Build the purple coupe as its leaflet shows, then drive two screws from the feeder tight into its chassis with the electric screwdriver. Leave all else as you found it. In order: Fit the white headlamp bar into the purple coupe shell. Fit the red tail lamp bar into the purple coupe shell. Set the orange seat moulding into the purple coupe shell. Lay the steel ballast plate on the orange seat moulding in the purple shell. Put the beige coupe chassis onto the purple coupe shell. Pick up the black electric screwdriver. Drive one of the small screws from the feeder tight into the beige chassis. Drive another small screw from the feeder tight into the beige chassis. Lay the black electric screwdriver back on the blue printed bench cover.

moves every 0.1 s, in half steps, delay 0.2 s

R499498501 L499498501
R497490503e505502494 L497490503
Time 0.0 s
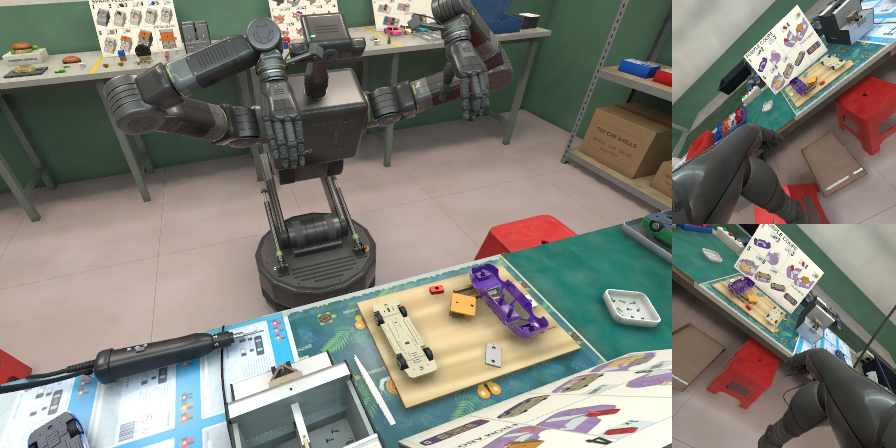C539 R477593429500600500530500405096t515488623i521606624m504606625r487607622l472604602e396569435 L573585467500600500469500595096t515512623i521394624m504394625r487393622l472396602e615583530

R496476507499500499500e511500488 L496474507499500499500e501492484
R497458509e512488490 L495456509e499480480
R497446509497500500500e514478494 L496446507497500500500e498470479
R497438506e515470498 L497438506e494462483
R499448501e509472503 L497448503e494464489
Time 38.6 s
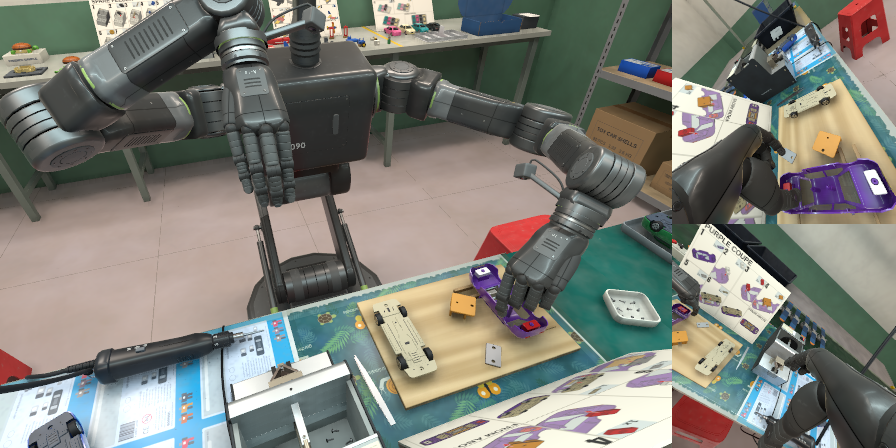C539 R481566356500600500529500404096t515488623i521606624m504606625r487607622l472604602e403552366 L572620345501600500577499564035t515487625i515419625m507456574r490460566l478461560e608585431

L465504522501462501500
L467504521501464501500
L467506521500464500500
L467504521500462500500
L472504518499468501500e502494504
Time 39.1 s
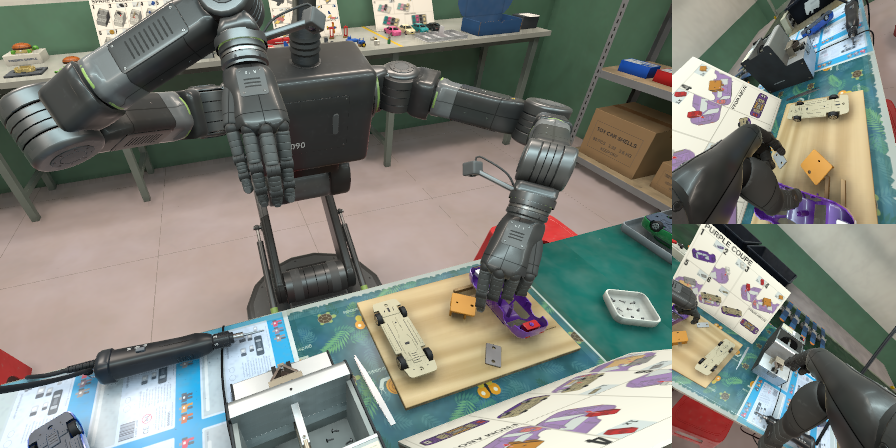C539 R481566356500600500529500404096t515488623i521606624m504606625r487607622l472604602e403552366 L563622350501600500552499585035t515487625i515419625m507456574r490460566l478461560e612585438

L479502513499476501500
L486500509500484500500
L492500506
L494500503500496500500
hold
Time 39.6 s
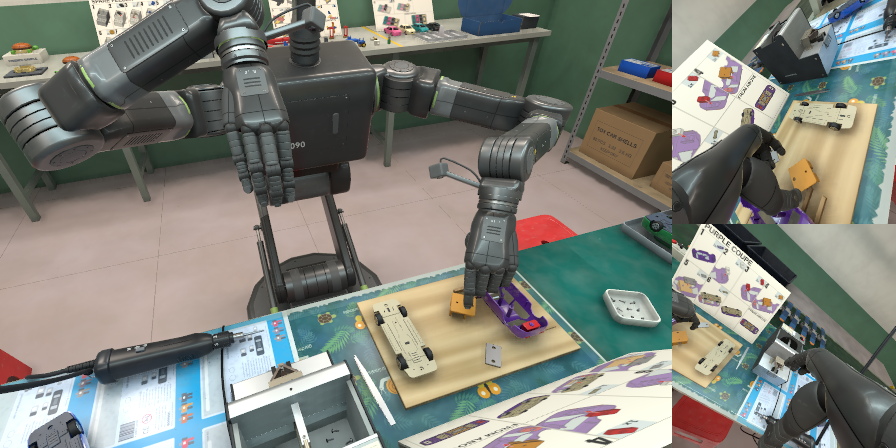C539 R481566356500600500529500404096t515488623i521606624m504606625r487607622l472604602e403552366 L557623354501600500531500595035t515487625i515419625m507456574r490460566l478461560e612584439

hold
hold
L500522503
L500544503
L500546503
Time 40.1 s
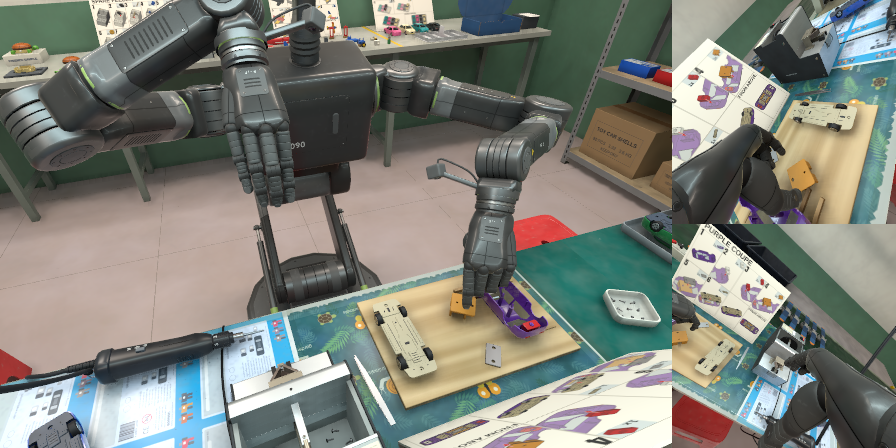C539 R481566356500600500529500404096t515488623i521606624m504606625r487607622l472604602e403552366 L557623354500600500530500595035t515487625i515419625m507456574r490460566l478461560e612584439

L501530501500502500500
L500516503
L499508501500500500500
L499502501
L499500501
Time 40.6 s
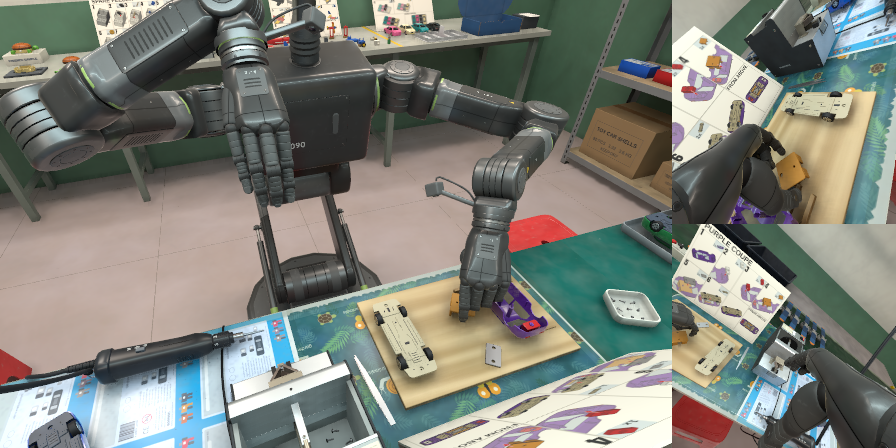C539 R481566356500600500529500404096t515488623i521606624m504606625r487607622l472604602e403552366 L557632354500600500531500595035t515487625i515419625m507456574r490460566l478461560e612588440

Lt500495500i500503500
Lt500493500i500505500
Lt500493500i500505500
Lt500495500i500505500
Lt500496500i500505500
Lt500498499i500503499
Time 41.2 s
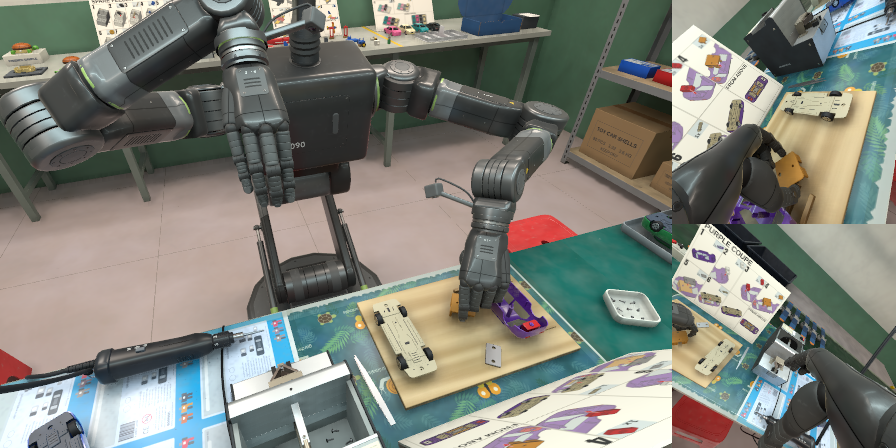C539 R481566356500600500529500404096t515488623i521606624m504606625r487607622l472604602e403552366 L557633354500600500531500595027t515481625i515423625m507456574r490460566l478461560e612589440

Lt500493498i501507499m500500497r500500497l501500497
Li501506499
Li501507499m500500497r500500497
Lm500500497r500500497l500500497
Lm500500497
Lm500500497r500500497
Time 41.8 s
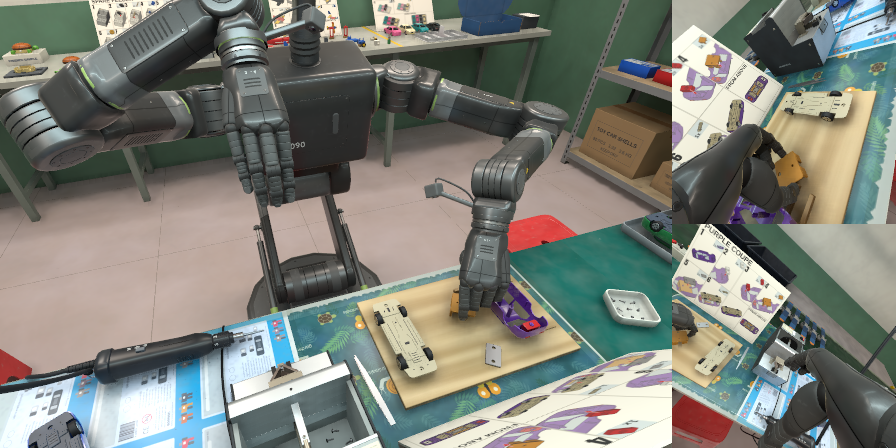C539 R481566356500600500529500404096t515488623i521606624m504606625r487607622l472604602e403552366 L557633354500600500531500595024t515480624i515425625m507456571r490460563l479461557e612589440

Lm500500497r500499497l501499498
hold
Lt501493499m500500498
Lr499499499l500499499
L496492493
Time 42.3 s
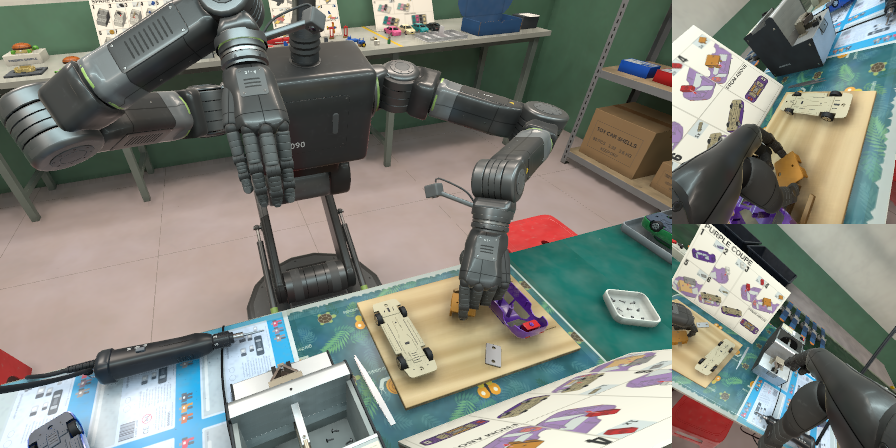C539 R481566356500600500529500404096t515488623i521606624m504606625r487607622l472604602e403552366 L557633354500600500531500595024t515480624i515425625m507456566r490459558l479460553e612589440

L491490486
L490492485
L491498489
L496502493
L499504499t500495500i500505500
Lt500498500i500502500
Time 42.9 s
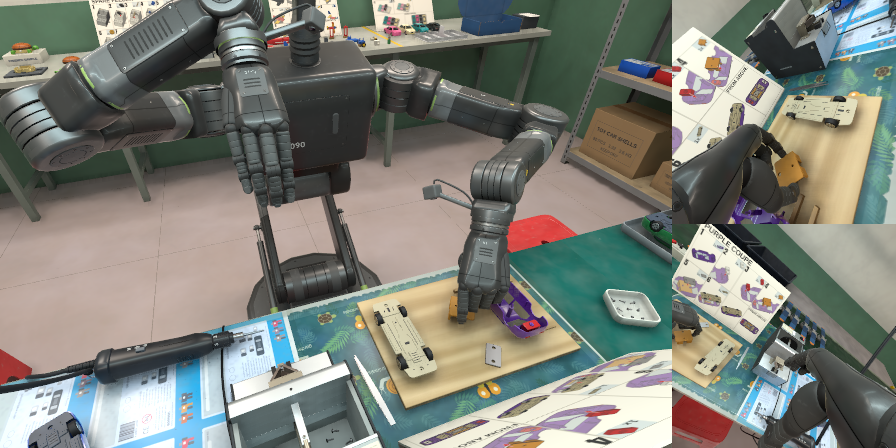C539 R481566356500600500529500404096t515488623i521606624m504606625r487607622l472604602e403552366 L556632351500600500531500595024t515480624i515425625m507456565r490458558l479459552e610589437

Lt500501500i500499500
Lt500501500i500499500
Lt500502500i500498500
Lt500502500i500498500
L499498501t500504500i500496500
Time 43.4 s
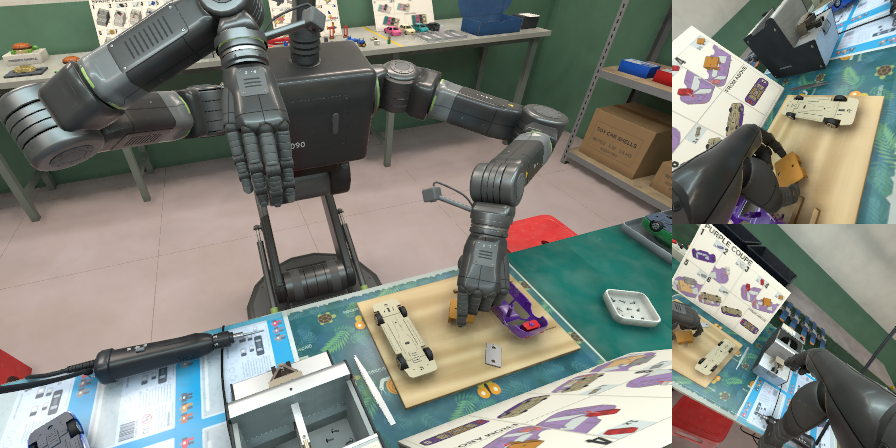C539 R481566356500600500529500404096t515488623i521606624m504606625r487607622l472604602e403552366 L555633351500600500531500595027t515481624i515424625m507456565r490458558l479459552e610589437

Lt500505500i500497500m500501504r500501503l500501502
Lm500500506r500501504l500500503
Li500499500m500500506l500501503
Lm500500505r500500502l500500503
Lt500501500r500500502
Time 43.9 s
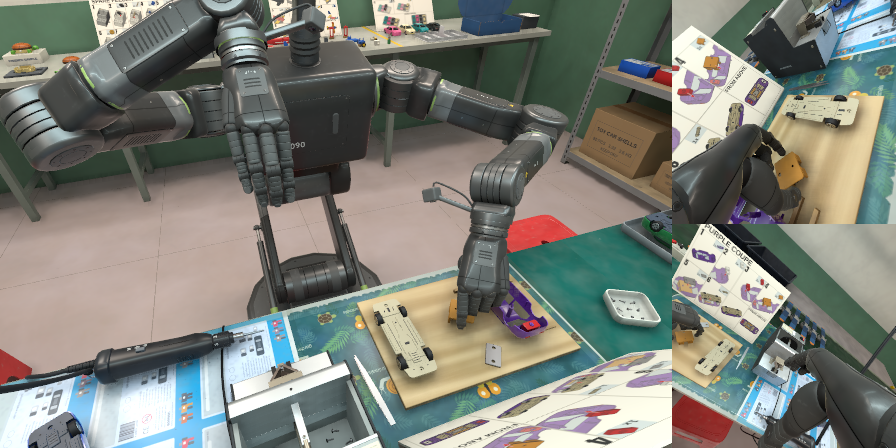C539 R481566356500600500529500404096t515488623i521606624m504606625r487607622l472604602e403552366 L555633351500600500531500595033t515486624i515420625m507457569r490459560l478460554e610589437

Lr500500502
Lr500500502l500500501
Lm500500501r500500502
L499494501500502500500r500500502l501500501
L499470501500510500500
L499446501500518500500t500498500i500501500l501501502
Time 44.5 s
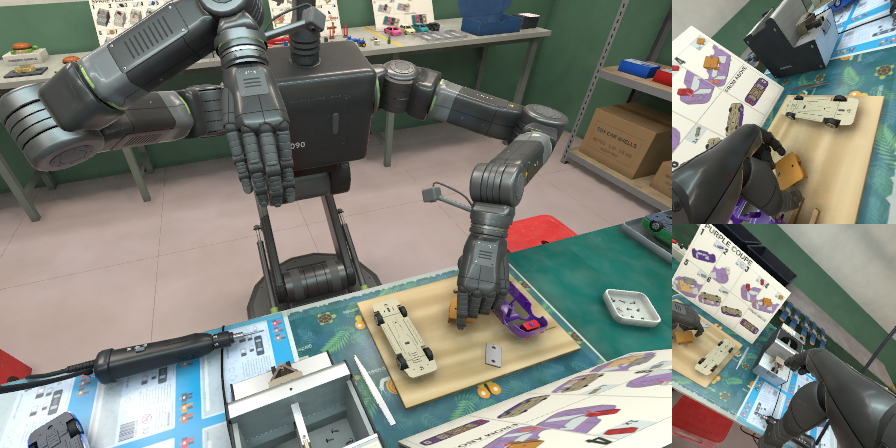C539 R481566356500600500529500404096t515488623i521606624m504606625r487607622l472604602e403552366 L555633351500600500531500595035t515488624i515419625m507457574r490459564l478460558e610589437

L499436501500528500500t500499500l500501501
L499442501500536500500
L500464500500538500500e498484493
L500486500500538500500
L499496501500538500500
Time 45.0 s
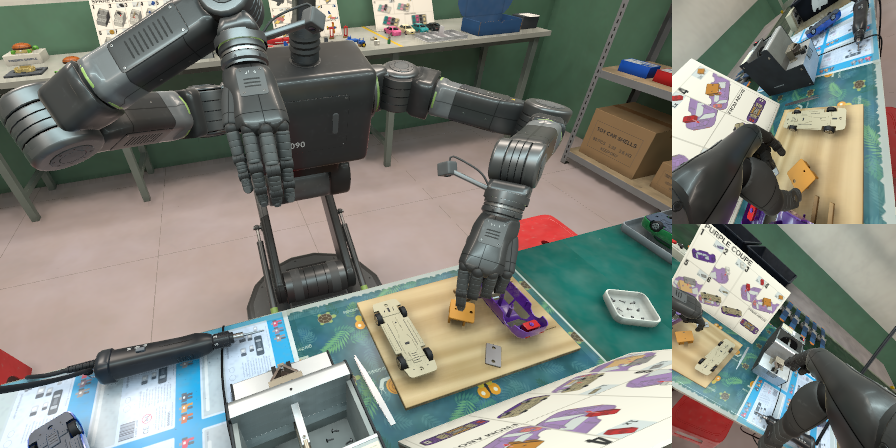C539 R481566356500600500529500404096t515488623i521606624m504606625r487607622l472604602e403552366 L555621351500600500552500586033t515487624i515420625m507457574r490460566l478461559e610585436

L499498501500538500500
L501498501500538500500
L500498500500540500500
L499498501500540500500
L499500501500538500500
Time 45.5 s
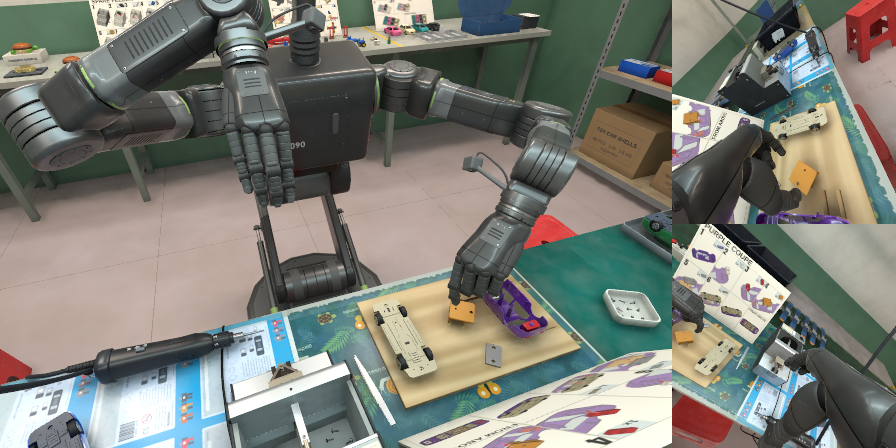C539 R481566356500600500529500404096t515488623i521606624m504606625r487607622l472604602e403551366 L555620351500600500578500563033t515487624i515420625m507457574r490460566l478461559e609585433

L499500501500538500500
L500502503500538500500
L499504501500538500500
L500504500500538500500e481496471
L499502501500540500500
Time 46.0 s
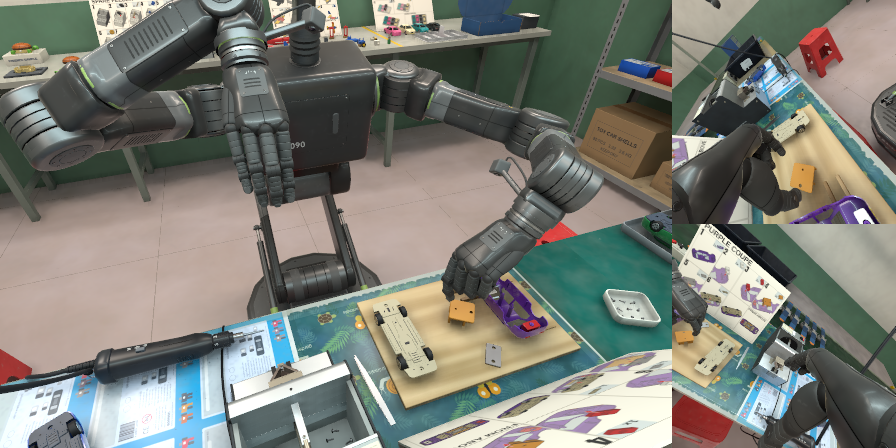C539 R481566356500600500529500404096t515488623i521606624m504606625r487607622l472604602e403551366 L555621351500600500595500533033t515487624i515420625m507457574r490460566l478461559e605587427

L499502501499540499500
L499502501499538499500
L500502500500538500500
L499502501501538499500
L499502501501536499500
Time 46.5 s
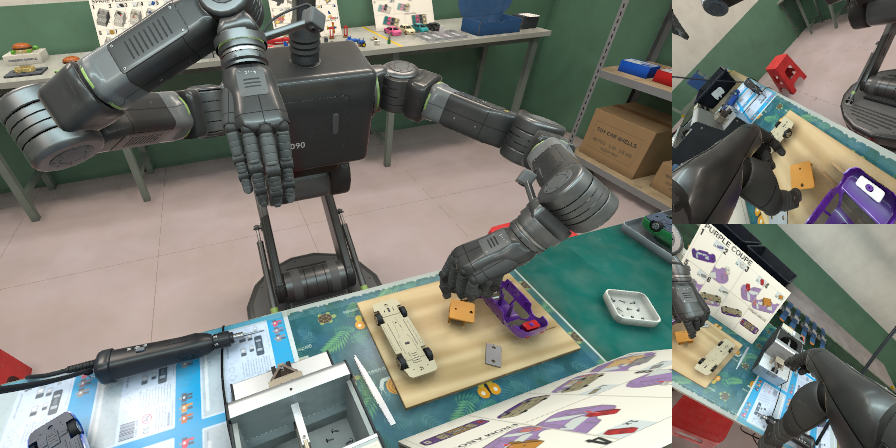C539 R481566356500600500529500404096t515488623i521606624m504606625r487607622l472604602e403552366 L555622350500600499600500498033t515487624i515420625m507457574r490460566l478461559e600587420

L500502503500528500500
L500500503500520500500
L500500503499512499500
L499500501499506499500
L500498500500502500500
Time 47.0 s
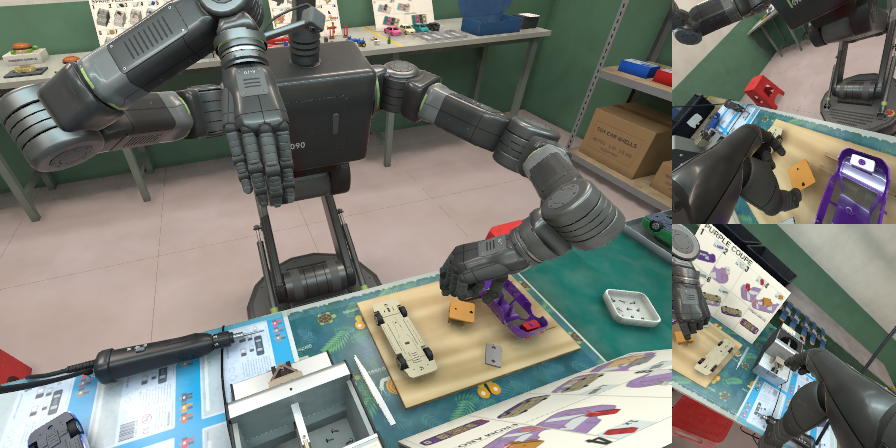C539 R481566356500600500529500404096t515488623i521606624m504606625r487607622l472604602e403552366 L555623350500600500596500472033t515487624i515420625m507457574r490460566l478461559e594586414

hold
hold
hold
L499524504
L499548504
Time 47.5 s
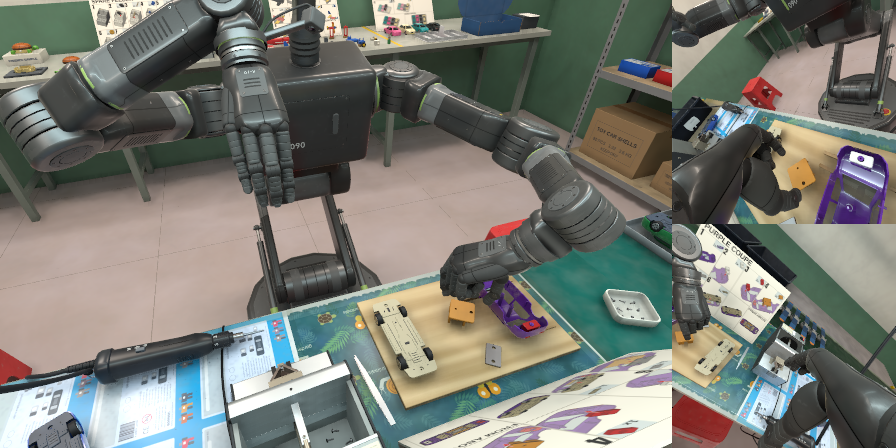C539 R481566356500600500529500404096t515488623i521606624m504606625r487607622l472604602e403552366 L555623350500600500596500470033t515487624i515420625m507457574r490460566l478461559e593586413

L500548503
L500530500e497506500
L499516501e499500499
L500506503
L500502503
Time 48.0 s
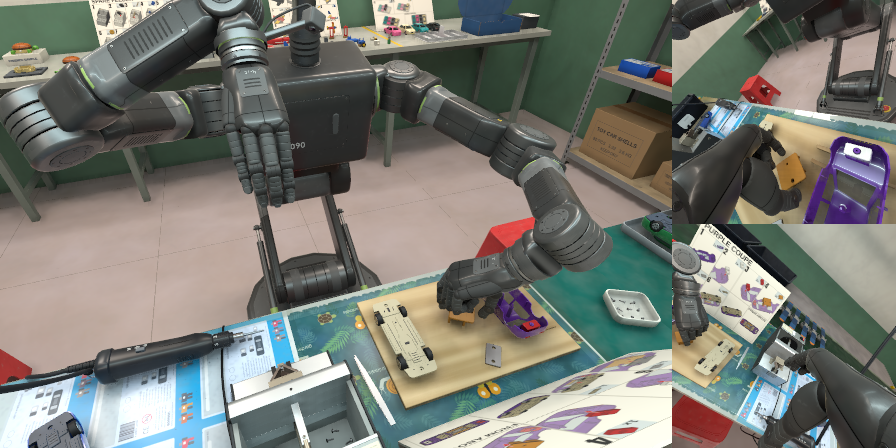C539 R481566356500600500529500404096t515488623i521606624m504606625r487607622l472604602e403552366 L555632350500600500596500470033t515487624i515420625m507457574r490460566l478461559e593590414

hold
L499498501t500497500i500503500
Lt500495500i500505500
Li500505500
Lt500496500i500505500
Lt500496500i500505500
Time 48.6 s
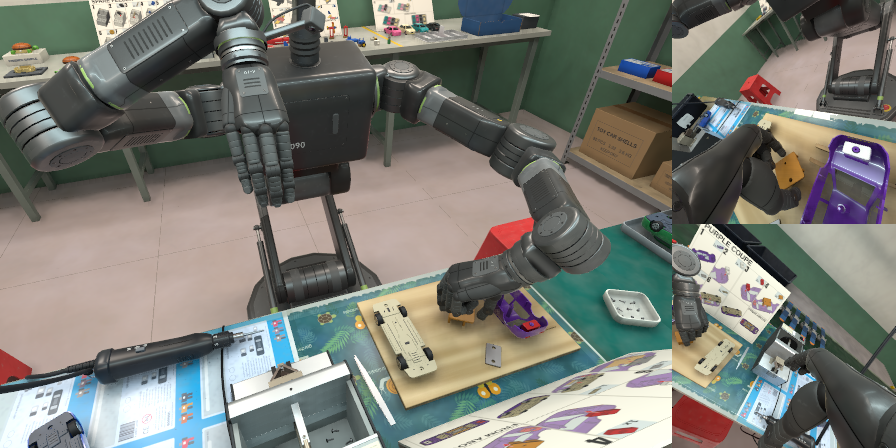C539 R481566356500600500529500404096t515488623i521606624m504606625r487607622l472604602e403552366 L555633350500600500596500470030t515484624i515423625m507457574r490460566l478461559e593590414

Lt500496500i500505500
Lt500499500i500502500
Lt501495499i501506499m500500498r500500498l501500499
Lt501493499i501507499m500500497r500500497l501500497
Lt501492499i501508499m500500497
Lt500492499m500500497r500500497l501500497
Lm500500497r500500497
Lm500500497l500500498
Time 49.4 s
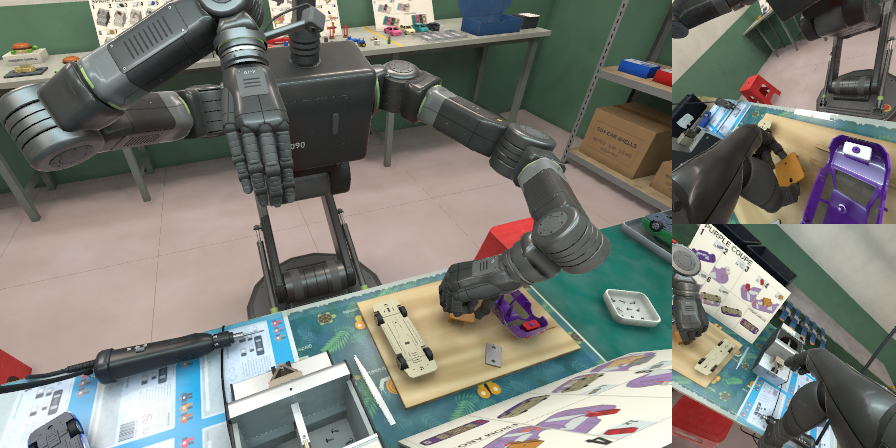C539 R481566356500600500529500404096t515488623i521606624m504606625r487607622l472604602e403552366 L555633350500600500596500470023t515481624i515428626m507457572r490460563l479461557e593590414

Lm500500497r500500497l500500498
hold
Lm500500497r500499498l500499498
hold
hold
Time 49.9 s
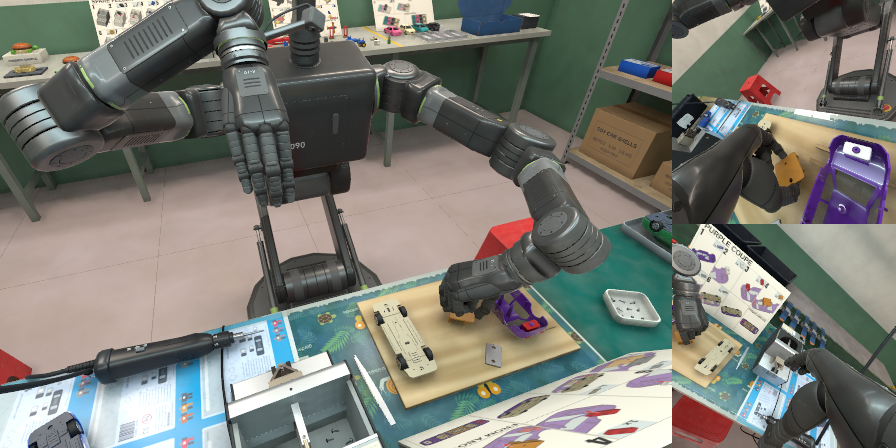C539 R481566356500600500529500404096t515488623i521606624m504606625r487607622l472604602e403552366 L555633350500600500596500470023t515481624i515428626m507457567r490460559l479460553e593590414

L500496503m500499499r500499499l500499499
hold
hold
L500498503
hold
L500484503500494500500
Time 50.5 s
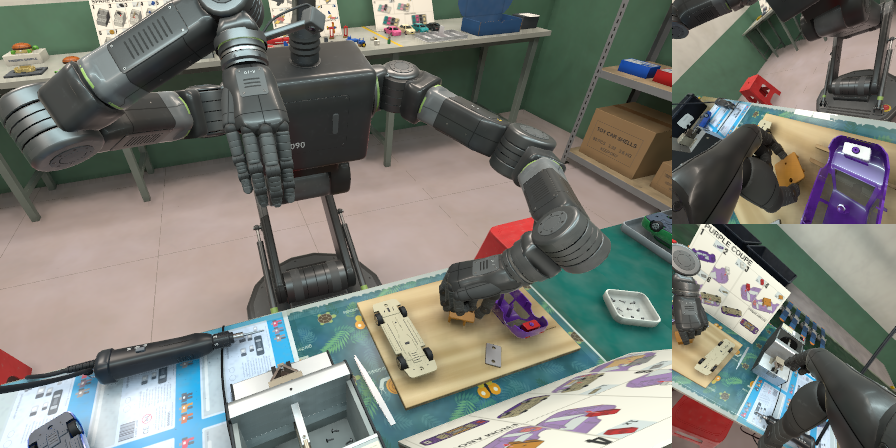C539 R481566356500600500529500404096t515488623i521606624m504606625r487607622l472604602e403552366 L555633351500600500596500470024t515481624i515428626m507456564r490458557l478459552e593590414

L499458501500486500500
L504442501500476500500
L510446504500466500500
L513460504500460500500
L513476504500460500500
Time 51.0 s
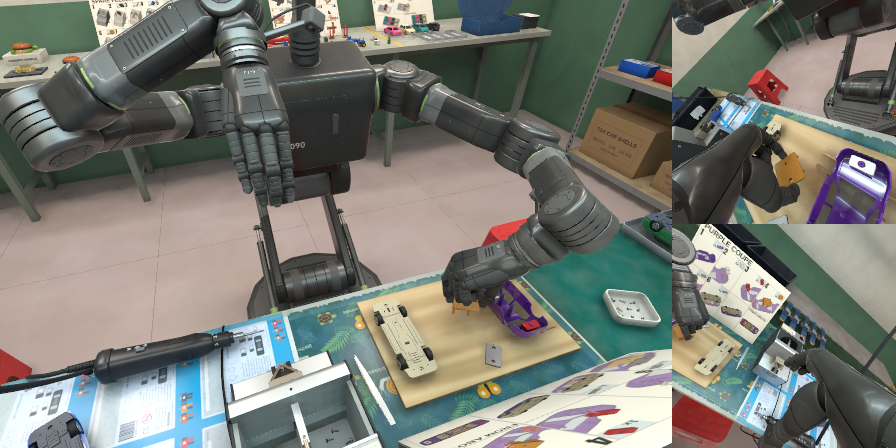C539 R481566356500600500529500404096t515488623i521606624m504606625r487607622l472604602e403551366 L556625351500600500598500483024t515481624i515428626m507456564r490458557l478459552e596588416

L511490502500460500500
L511494502500460500500e527496533
L513494504500460500500
L513494504500460500500
L513498504500460500500
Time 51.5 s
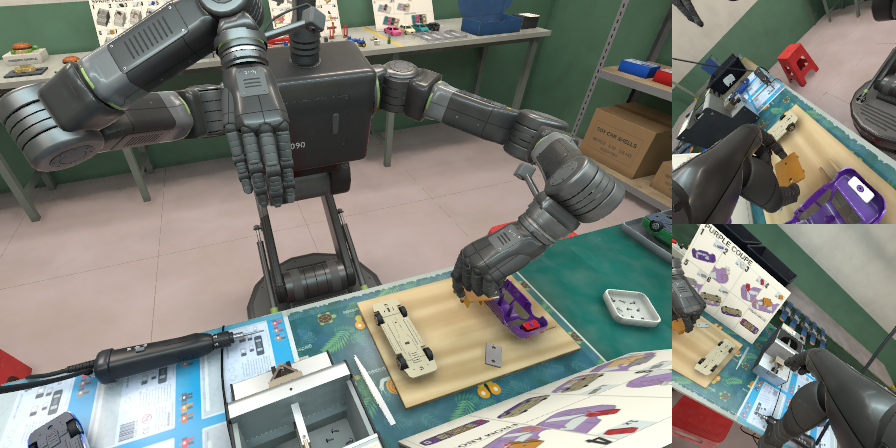C539 R481566356500600500529500404096t515488623i521606624m504606625r487607622l472604602e403552366 L559621351500600500598500519024t515481624i515428626m507456564r490458557l478459552e603586424

L513498504499460501500
L514500505499460501500
L516500504500458500500
L516498504500460500500
L513498504500460500500
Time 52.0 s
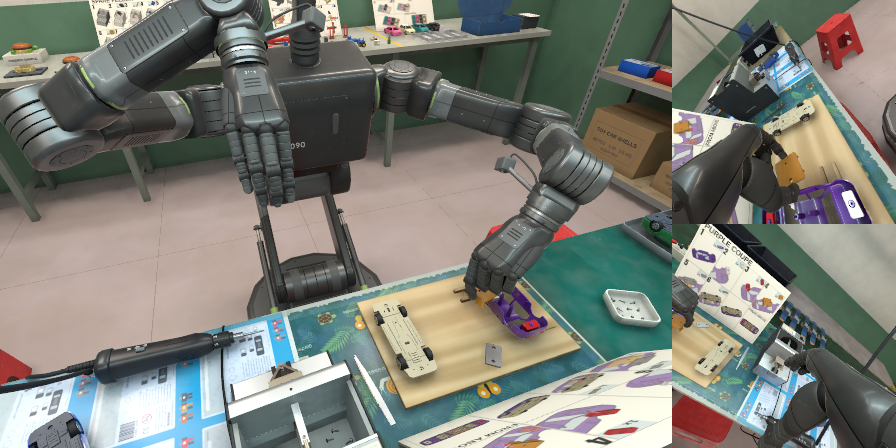C539 R481566356500600500529500404096t515488623i521606624m504606625r487607622l472604602e403552366 L563621352500600500585500553024t515481624i515428626m507456564r490458557l478459552e609586433

L513498504500460500500e515488525
L513498504499460499500
L513498504499460499500
L511498502500460500500
L511500502500460500500
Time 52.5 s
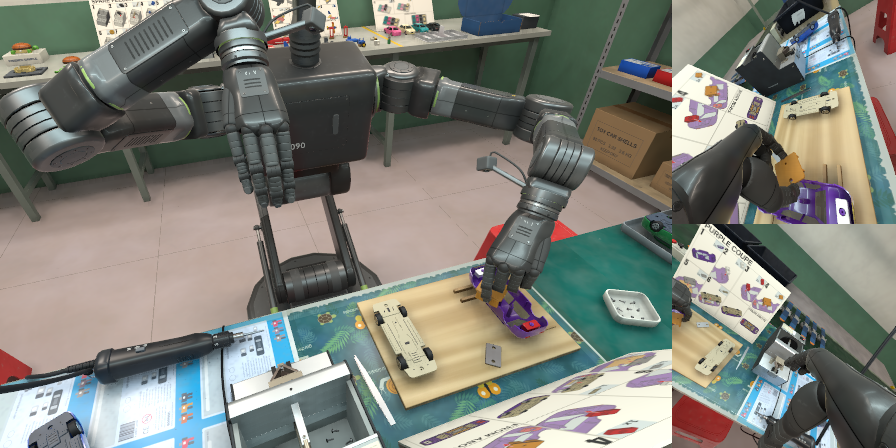C539 R481566356500600500529500404096t515488623i521606624m504606625r487607622l472604602e403552366 L567621352500600500560500580024t515481624i515428626m507456564r490458557l478459552e613584440

L511500502500460500500
L511500502500460500500
L513500504500460500500
L512500505500460500500
L510500504500460500500
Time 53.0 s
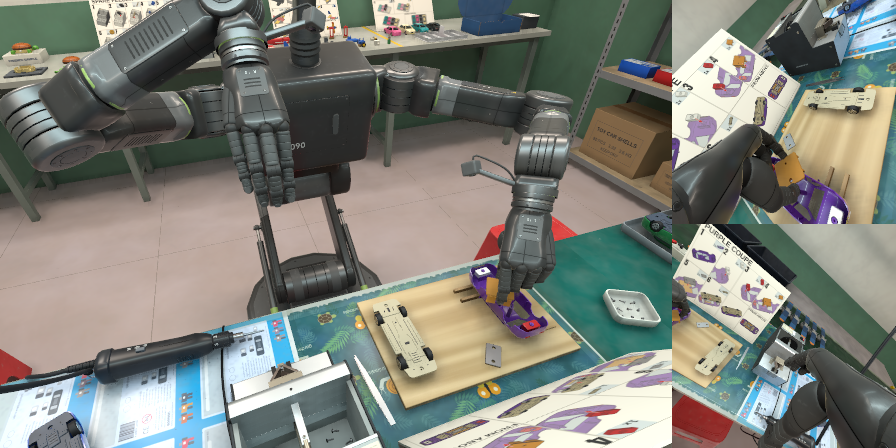C539 R481566356500600500529500404096t515488623i521606624m504606625r487607622l472604602e403552366 L570621352500600500528500596024t515481624i515428626m507456564r490458557l478459552e614583444

L511500502500460500500
L511500502500460500500
L511500502501458499500e495494487
L510500504501460499500
L509498503500466500500
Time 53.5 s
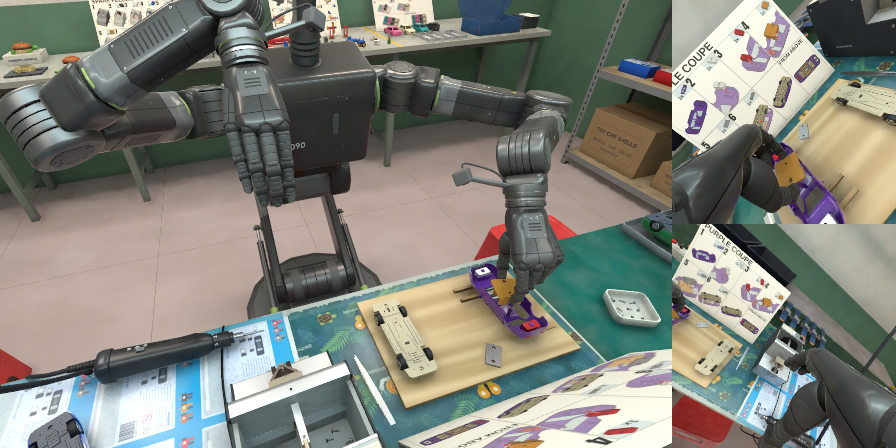C539 R481566356500600500529500404096t515488623i521606624m504606625r487607622l472604602e403552366 L574622353500600500492500600024t515481624i515428626m507456564r490458557l478459552e614583445

L507500501500474500500
L504498501500484500500
L501498501500490500500
L500498503
hold
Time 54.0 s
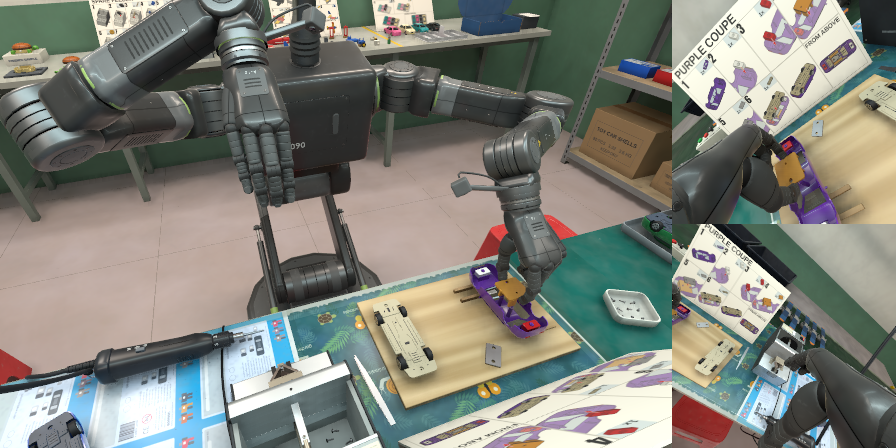C539 R481566356500600500529500404096t515488623i521606624m504606625r487607622l472604602e403552366 L576622353499600500468500595024t515481624i515428626m507456564r490458557l478459552e614583442

hold
L499502501
L497508500
L497516500
L499518501
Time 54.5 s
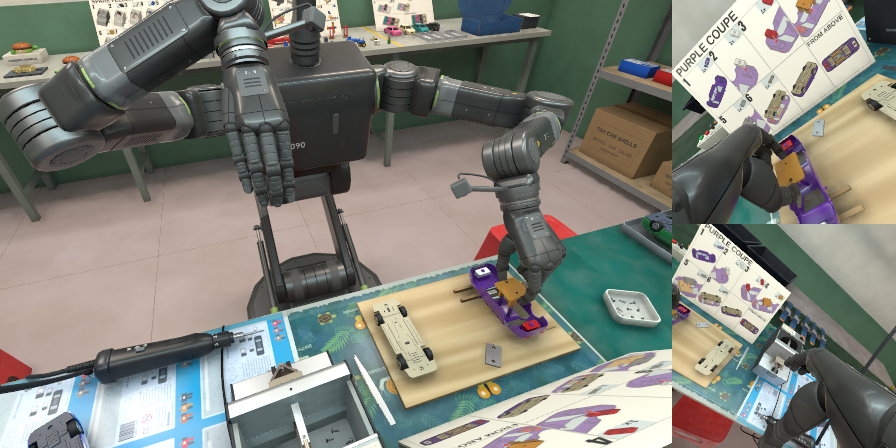C539 R481566356500600500529500404096t515488623i521606624m504606625r487607622l472604602e403552366 L576623353500600500467500594024t515481624i515428626m507456564r490458557l478459552e613583442

L499520501
L499518501499500499500
L499516501
L499512501
L499506501
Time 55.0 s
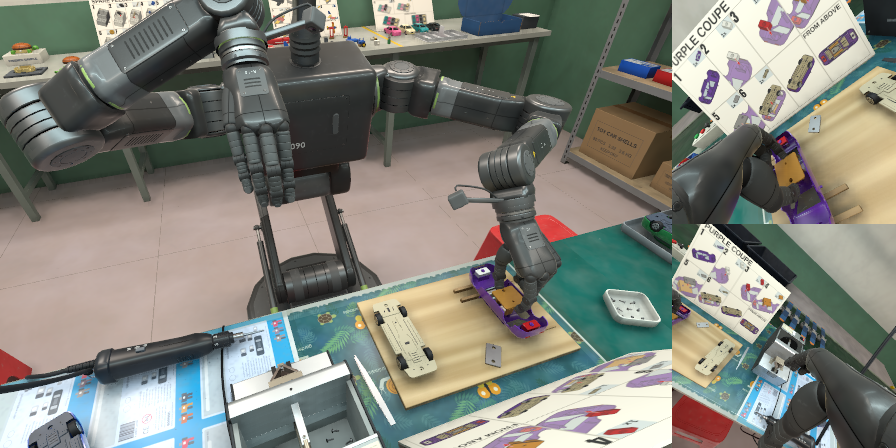C539 R481566356500600500529500404096t515488623i521606624m504606625r487607622l472604602e403552366 L576628353500600500467500594024t515481624i515428626m507456564r490458557l478459552e613585442

L499504501t501492499i500508498r500499500
hold
hold
hold
L500490503
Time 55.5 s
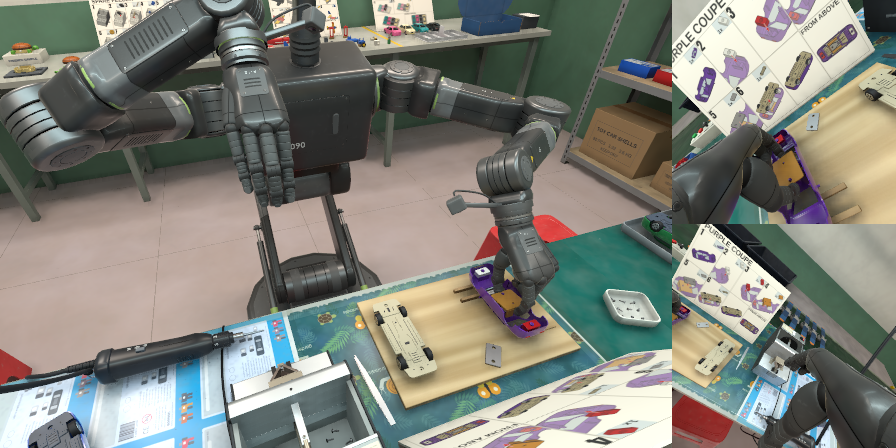C539 R481566356500600500529500404096t515488623i521606624m504606625r487607622l472604602e403552366 L576630353500600500467500594022t515480624i515429625m507456564r490458557l478459552e613586442

L500482503
L499484501
hold
hold
hold
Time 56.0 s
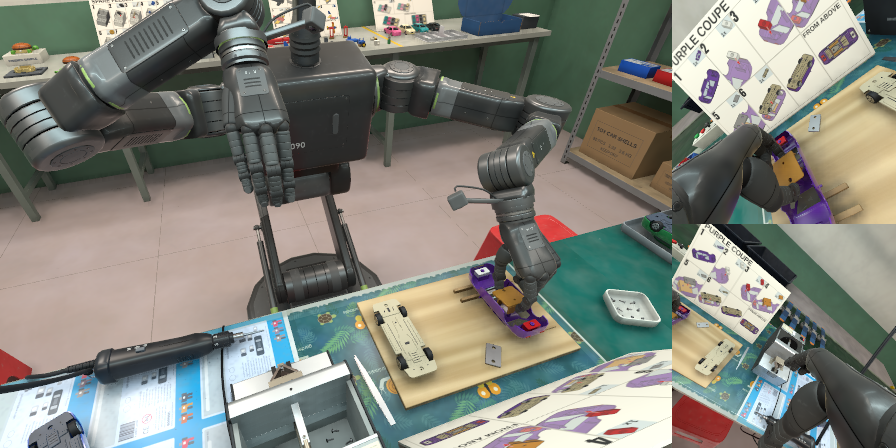C539 R481566356500600500529500404096t515488623i521606624m504606625r487607622l472604602e403552366 L576628353500600500467500594023t515480624i514429625m507456564r490457557l478459552e613586442

L496500502500502500500
L494504503500504500500
L494506503
L499506501
L499504501
L499502501
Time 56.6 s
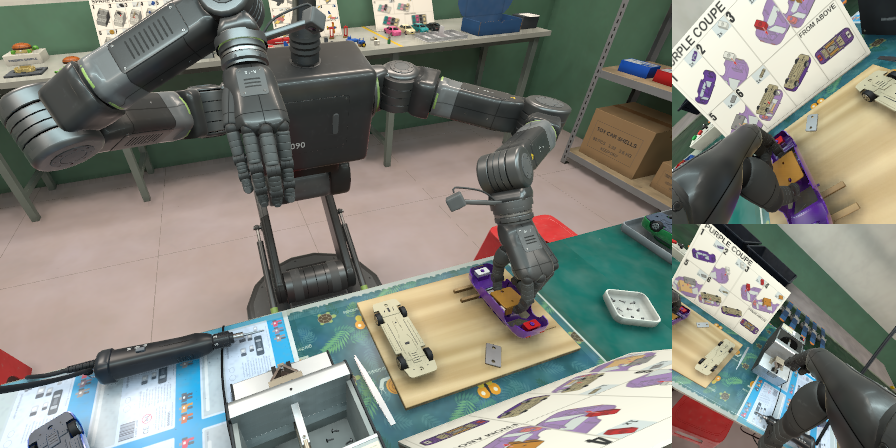C539 R481566356500600500529500404096t515488623i521606624m504606625r487607622l472604602e403552366 L576629353500600500468500595022t515480624i514429625m507456564r490457557l478459552e613586442

L499500501t499495499i501504500
Lt499497499i501502500m500500501l501500501
Lt499498500m500500502r500501501l501501502
Li500501500m500500503r500501502
Ll500501502
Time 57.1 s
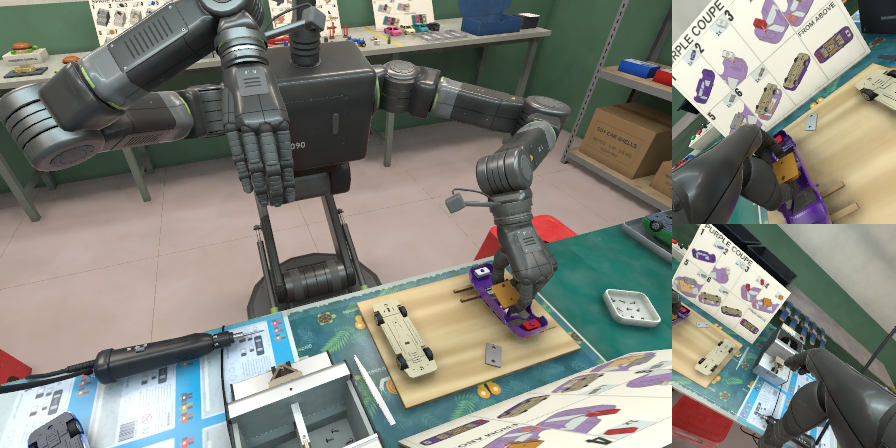C539 R481566356500600500529500404096t515488623i521606624m504606625r487607622l472604602e403552366 L575630353500600500468500595016t515475624i515433625m507456565r490457557l479459552e613586442

Lt500496500i500502500r499500502
hold
L499492501t500495499i500505499
L499486501t500494499i500506499r500500499l500500499
L499480501t500495499m500500499
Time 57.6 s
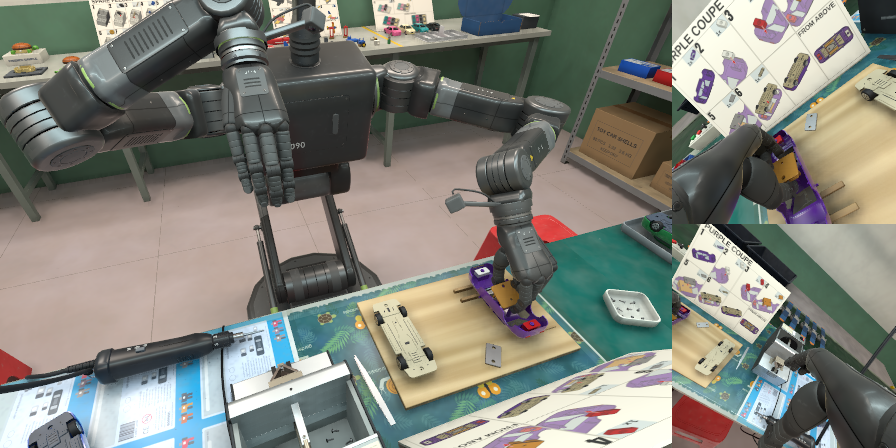C539 R481566356500600500529500404096t515488623i521606624m504606625r487607622l472604602e403552366 L575630353500600500468500595016t515475624i515433625m507456567r490458560l478460554e613586442

L499474501t500497499i501504499e501484499
L490462499m500500501l501500500
L479454496r500500501l501500501
L459468492
L446486488
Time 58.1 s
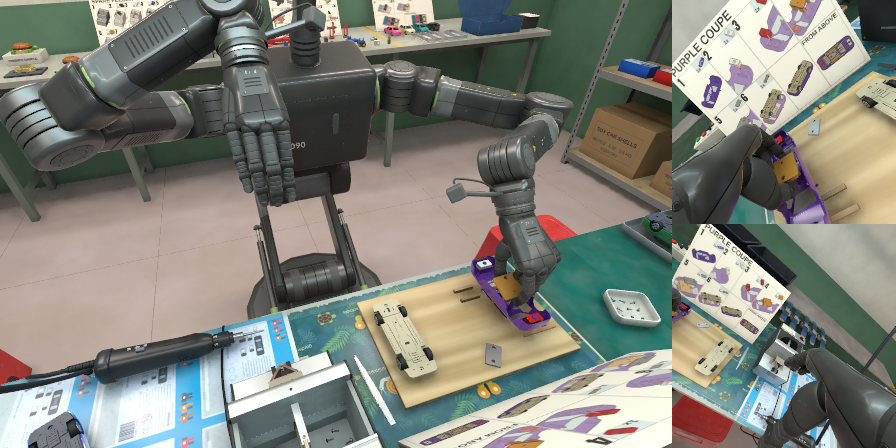C539 R481566356500600500529500404096t515488623i521606624m504606625r487607622l472604602e403552366 L574624353500600500468500595016t515475624i515434625m507456567r490459559l478460554e613584442

L437496485t500495499
L439500487t501494499i500505499m500500499r500500499
L450518489i500506499l500499499
L466534493t501493499m500500498r500499498
L480536498l500499498e490512488
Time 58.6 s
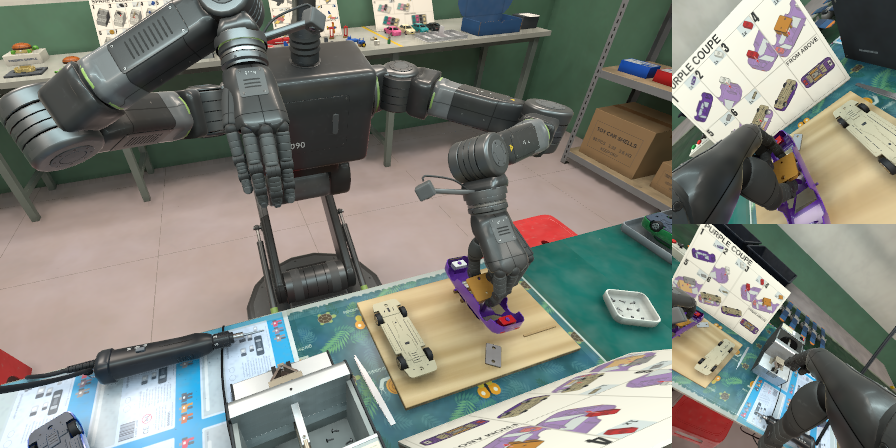C539 R481566356500600500529500404096t515488623i521606624m504606625r487607622l472604602e403552366 L561622349500600500468500595015t515475624i515433625m507456567r490459560l479460555e608583431

L492526500m500500498
L499514501t500494499i501507499r500500499
L500510503
hold
hold
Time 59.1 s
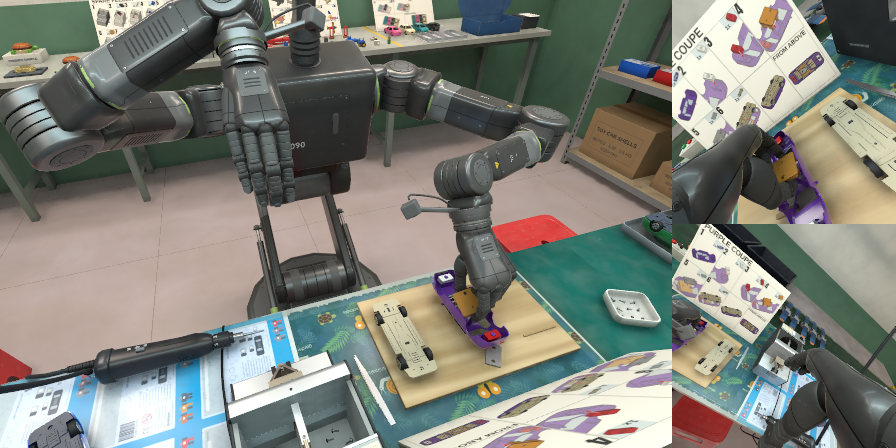C539 R481566356500600500529500404096t515488623i521606624m504606625r487607622l472604602e403551366 L557629349500600500468500595014t515474624i515433625m507456565r490458558l478459552e606586428

hold
L503486503
L510476504
L526478508
L543488513
L551494515
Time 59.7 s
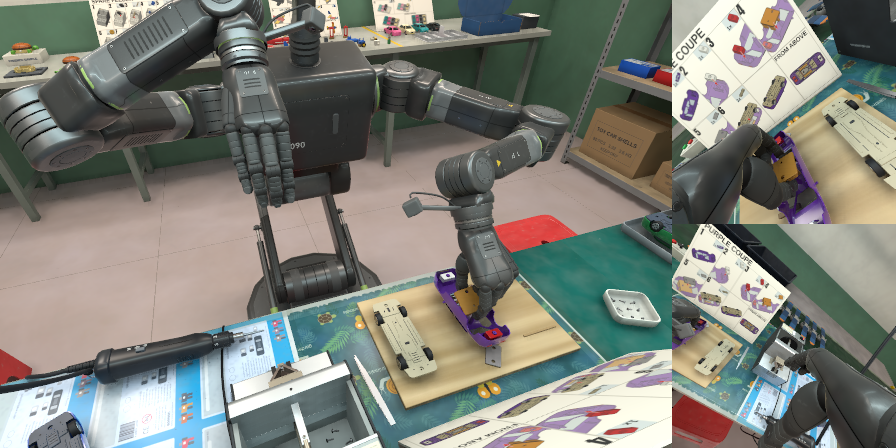C539 R481566356500600500529500404096t515488623i521606624m504606625r487607622l472604602e403552366 L558628349500600500468500595014t515474624i515434625m507456565r490458558l478459552e606586429

L553496517
L551498515
L550502514
L534508510
L517512508
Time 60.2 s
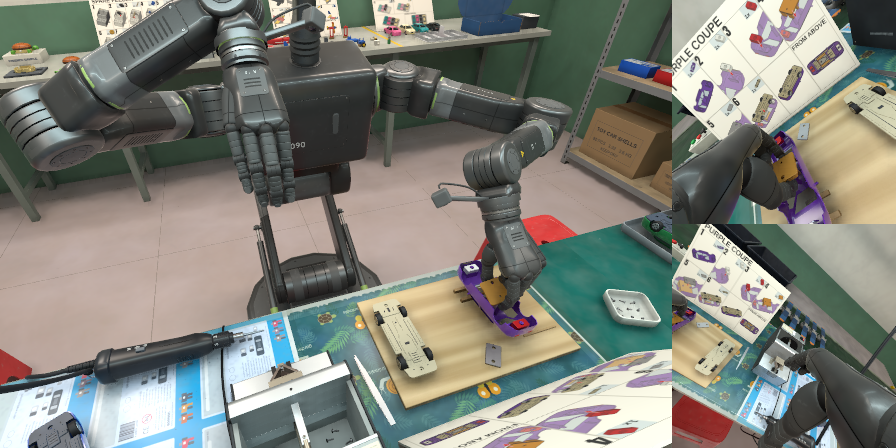C539 R481566356500600500529500404096t515488623i521606624m504606625r487607622l472604602e403552366 L571626352500600500468500595014t515474624i515434625m507456565r490458558l478459552e612585438

L504512504
L501510501
L499506501e500496497
L499504501
hold
